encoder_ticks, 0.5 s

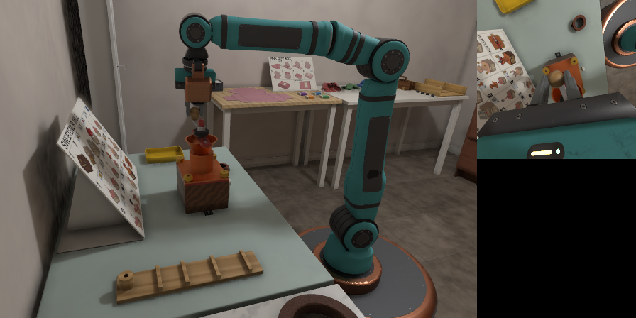R joints 22 -2 91 -5 90 -94, 588 -230 251, -2 -9 -100, -95 31 -1, 29. Base. Camera 957 650 506, -47 -79 -39, -87 50 4
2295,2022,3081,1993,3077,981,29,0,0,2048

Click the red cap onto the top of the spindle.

2309,2025,3080,2026,3082,966,20,0,0,2048
